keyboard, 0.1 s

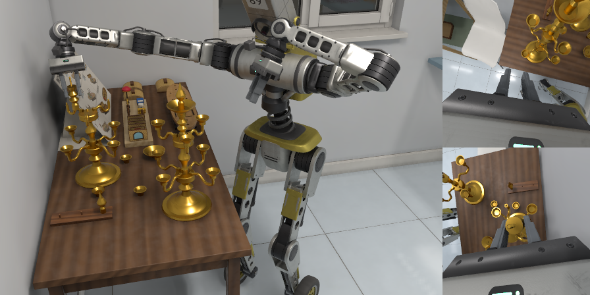R -508 603 1436, 17 89 -43, -95 3 -31, 32. L 86 536 1234, -42 88 -24, -25 15 96, 24. Base. Camera 1743, 0 50 87, 100 1 0

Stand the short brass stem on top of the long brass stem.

R> d3 r2 w17 k1 q3 j1 x10
